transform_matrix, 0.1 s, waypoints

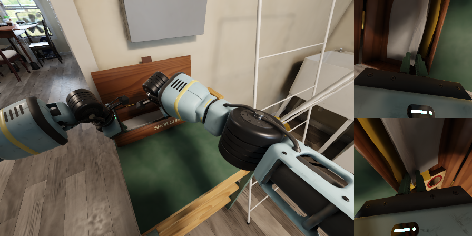R 726 -3 40, 40 -15 -90, 86 41 31, 14. L 638 174 40, 42 -21 -88, -86 -41 -31, 15. Base. Head -4 40. Camera 223 -6 442, 76 -6 -64, -8 -100 0
right matrix: -0.326 0.856 0.402 0.726 0.899 0.412 -0.148 -0.003 -0.292 0.313 -0.904 0.040; gripper: 0.014
left matrix: 0.298 -0.857 0.421 0.638 -0.887 -0.412 -0.210 0.174 0.354 -0.311 -0.882 0.040; gripper: 0.015
base: 0.000 0.000 0.000
head: -0.076 0.701

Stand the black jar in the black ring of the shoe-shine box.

right matrix: -0.326 0.855 0.402 0.716 0.899 0.412 -0.148 -0.009 -0.292 0.314 -0.903 0.079
left matrix: 0.293 -0.853 0.432 0.629 -0.889 -0.410 -0.206 0.173 0.353 -0.324 -0.878 0.079
